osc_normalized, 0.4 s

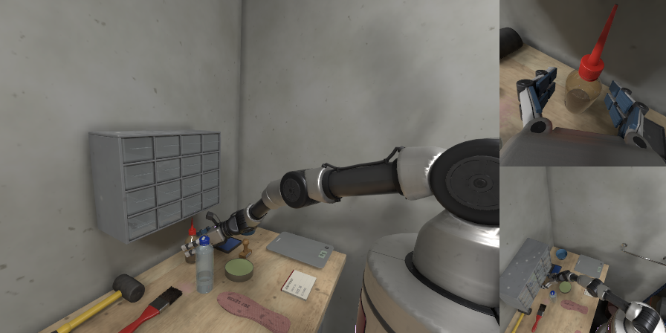R 800 -150 75, 81 29 -50, 33 -94 0, 100. Camera 149 462 575, 52 -83 -19, -84 -54 3

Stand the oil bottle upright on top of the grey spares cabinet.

[0.005, -0.004, -0.001, 0.000, 0.000, 0.000, -0.66]
